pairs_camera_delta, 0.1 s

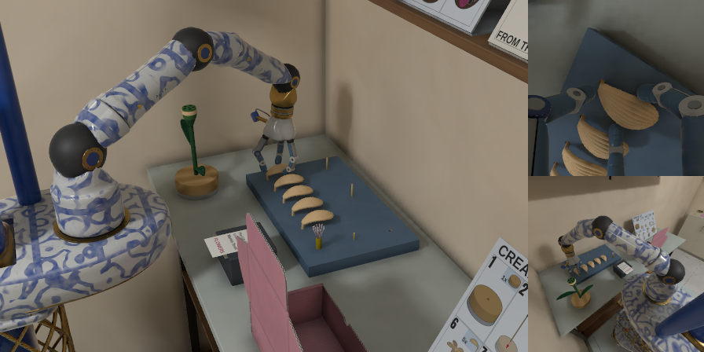R 33 -28 1866, -9 88 46, 94 -8 33, 52, tips 0 -34 147, 29 17 146, -29 17 146. Base. Camera 958, -4 -87 -49

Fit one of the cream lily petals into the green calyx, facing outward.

position x=+0 y=+3 z=+2 rotation rx=+0.1 ry=+0.0 rz=-0.1 thumb thumb_x=+0 thumb_y=+0 thumb_z=+0 index index_x=-1 index_y=-1 index_z=+0 middle middle_x=+0 middle_y=-1 middle_z=+0 | base forward=+0 left=+0 turn_left=+0.0
